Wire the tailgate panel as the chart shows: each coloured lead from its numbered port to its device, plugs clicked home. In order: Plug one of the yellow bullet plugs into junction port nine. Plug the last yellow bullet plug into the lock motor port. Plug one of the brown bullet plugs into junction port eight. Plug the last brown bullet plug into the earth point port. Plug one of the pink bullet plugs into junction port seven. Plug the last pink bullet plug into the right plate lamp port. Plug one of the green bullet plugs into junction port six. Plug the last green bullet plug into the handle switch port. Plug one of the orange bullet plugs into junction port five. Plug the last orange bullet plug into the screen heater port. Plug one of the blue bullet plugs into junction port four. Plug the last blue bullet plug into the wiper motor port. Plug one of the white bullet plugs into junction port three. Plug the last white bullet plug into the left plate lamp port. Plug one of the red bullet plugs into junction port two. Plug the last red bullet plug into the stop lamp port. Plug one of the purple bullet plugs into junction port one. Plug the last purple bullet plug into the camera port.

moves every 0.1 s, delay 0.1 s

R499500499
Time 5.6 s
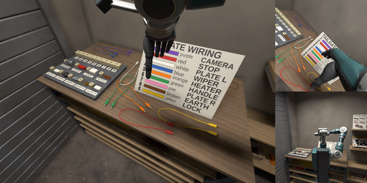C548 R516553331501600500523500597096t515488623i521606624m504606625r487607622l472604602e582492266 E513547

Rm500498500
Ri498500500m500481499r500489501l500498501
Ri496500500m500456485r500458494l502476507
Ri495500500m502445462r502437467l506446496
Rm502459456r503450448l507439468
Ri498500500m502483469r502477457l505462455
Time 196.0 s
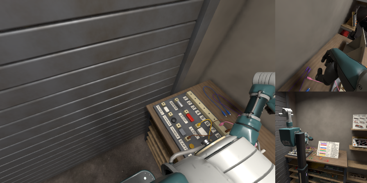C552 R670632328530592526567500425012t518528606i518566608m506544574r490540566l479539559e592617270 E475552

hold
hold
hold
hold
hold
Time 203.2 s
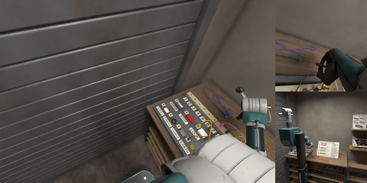C552 R643652316501600500599499514001t518535606i519556608m506546563r490543556l478542551e591618233 E475552

R456499475483477495500
R456499475482478493500
R456499475481479492500
R456500475481480490500e509482482
R456500475481481488500e511482487
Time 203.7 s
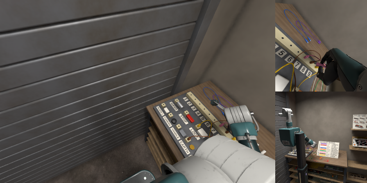C552 R622650303517594472586499552001t518535606i519556608m506546563r490543556l478542551e594611219 E475552

R456500476481482486500e512485494
R456500478482482484500e510490501
R457501478483483483500e498502500
R458501478485483483500e483514495
R459501478486484483500e475518489
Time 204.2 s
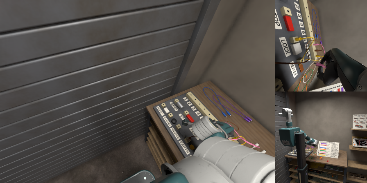C552 R601649290553573457564499577001t518535606i519556608m506546563r490543556l478542551e594609216 E475552

R462502477488485483500e473514485
R468509478491488485500e471510480
R476516481493490488500e471507478
R486519488495494492500e480504485
R494519493497496495500t501514492i503487492r499501499
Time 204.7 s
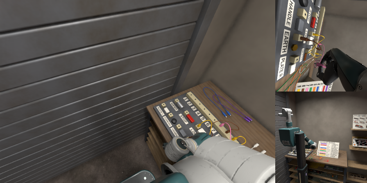C552 R587652280578549461545500590001t518535606i519556608m506546563r490543556l478542551e581614208 E475552

R498514498t501511494i502489494m500500499
R499509499t501509496i502492496
hold
hold
Rm500500501
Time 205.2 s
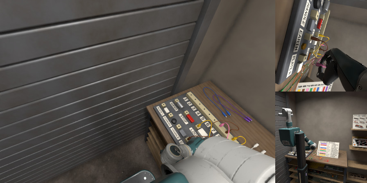C552 R586657278580546462543500590002t518534607i520556608m506545562r490543555l478542551e580614207 E475552

hold
hold
hold
R499500501
R498500502
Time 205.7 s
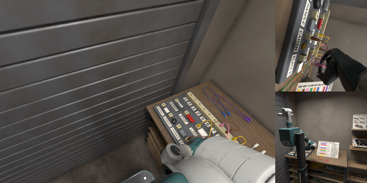C552 R586657278580546462543500590002t518534607i520556608m506546563r490543555l478542551e580614207 E475552

hold
hold
R499500500
hold
R500502500501500498500
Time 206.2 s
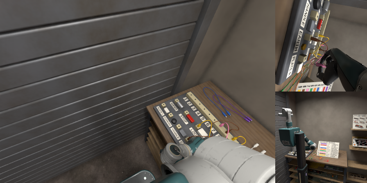C552 R586658279580546462543500590002t518534607i520556608m506546563r490543555l478542551e580614208 E475552

R500507501503500496500
R500512501505500493500
R500516501507500492500
R500516502507500493500
R499514501504500496500
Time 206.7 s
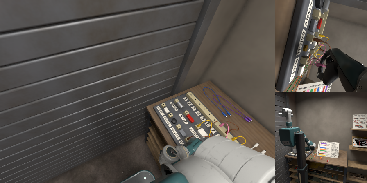C552 R587663279585541466542488590002t518534607i520556608m506546563r490543555l478542551e577617209 E475552

R499511500
R499509500
R499508500
R499508500
R499506500t502510495i501491495
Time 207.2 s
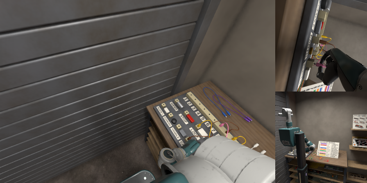C552 R587668280586540467542485590001t517534607i520556608m506546563r490543555l478542551e576618210 E475552

Rt503512494i501489494
R499503499t503514493i501487492
Rt503515492i500486491
Rt504517490i500484489
Rt505518489i503483489
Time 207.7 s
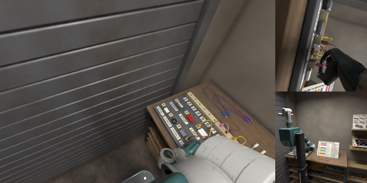C552 R587669280585540467542486590001t516535606i519556608m506546563r490543555l478542551e576618210 E475552

R499502500501500500500
R499503499503500500500
R499504499503500500500
R499506500502500500500
R499507500
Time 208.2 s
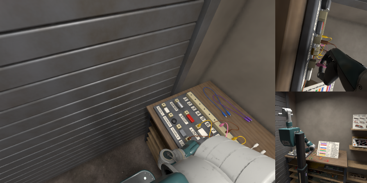C552 R587669280585541468542482589001t516535606i519556608m506546563r490543555l478542551e576618210 E475552

R500508500
R500509500
R499507500
R499506499
hold
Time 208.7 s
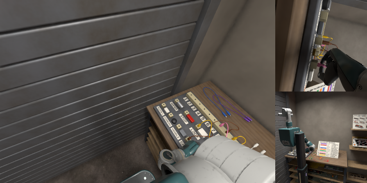C552 R587671280585542468542481589001t514535606i518556608m506546563r490543555l478542551e576619210 E475552

Rt505517490
hold
Rt504514492i503486491
R499504499t502505498i501494497
R499502499500500499500t501499500i500499500
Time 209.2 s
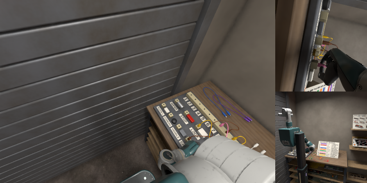C552 R587671280585542468542481589001t513536605i518557608m506546563r490543555l478542551e575619210 E475552

R499501500t501498500i500501500
R499499500t501497501i500501500
R499497500t501497500i500502500e504499502
R498496500t500495501i499506499m500500501r500499501l500500501
R497494500t502495500i499509499m500499505r500498504l500498504
